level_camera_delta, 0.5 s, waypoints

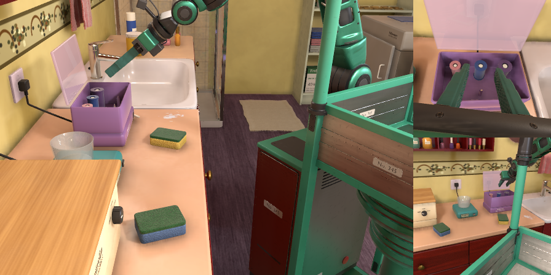R -263 326 1122, -76 64 8, 10 0 99, 47. Camera 530, 1 43 90, 100 -2 0

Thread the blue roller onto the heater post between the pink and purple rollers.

done
